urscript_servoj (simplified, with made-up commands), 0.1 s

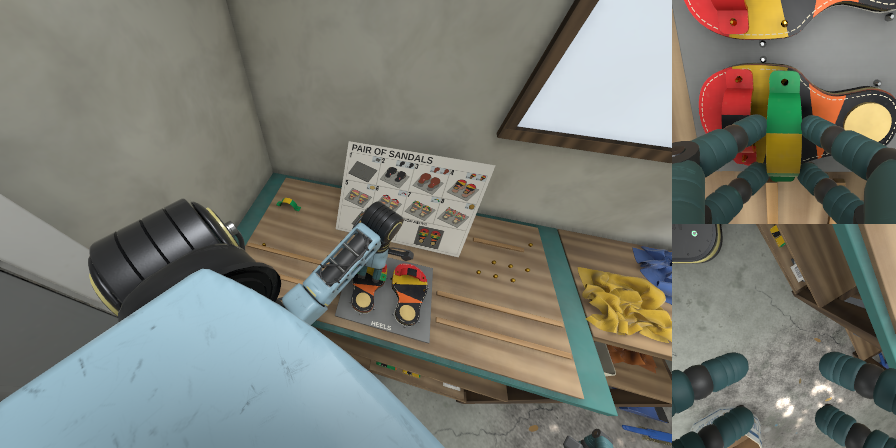R joints -15 73 -18 128 47 -69 46, 342 -314 960, 18 0 -98, 98 -1 18, 38, tips 19 -27 111, 19 27 111, -19 27 111, -19 -26 111. L joints -1 -5 -2 110 -5 -109 30, 391 205 939, 0 0 -100, -87 -49 0, 19, tips 18 18 130, 19 -18 131, -19 -18 131, -19 17 131. Torso joints 873. Base. Head 46 53. Camera 104 51 1564, 42 43 -80, 71 -70 0
right: servoj([-0.2637, 1.2686, -0.3157, 2.2394, 0.8276, -1.1967, 0.8026])
right: rq_move(169)
right: set_thumb([0.019, -0.027, 0.111])
right: set_index([0.019, 0.027, 0.111])
right: set_middle([-0.019, 0.027, 0.111])
right: set_ring([-0.019, -0.026, 0.111])
left: servoj([-0.0231, -0.0833, -0.0424, 1.9248, -0.0871, -1.8999, 0.5250])
left: rq_move(211)
left: set_thumb([0.018, 0.018, 0.130])
left: set_index([0.019, -0.018, 0.131])
left: set_middle([-0.019, -0.018, 0.131])
left: set_ring([-0.019, 0.017, 0.131])
set_torso([0.873])
set_base([0.000, 0.000, 0.0000])
set_head([0.7957, 0.9260])

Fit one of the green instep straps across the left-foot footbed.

right: set_thumb([0.019, -0.026, 0.111])
right: set_index([0.019, 0.028, 0.112])
left: servoj([-0.0235, -0.0834, -0.0428, 1.9176, -0.0907, -1.8960, 0.5291])
left: rq_move(219)
left: set_thumb([0.019, 0.016, 0.131])
left: set_index([0.019, -0.015, 0.130])
left: set_middle([-0.019, -0.014, 0.130])
left: set_ring([-0.019, 0.013, 0.130])
set_base([0.000, 0.000, -0.0001])
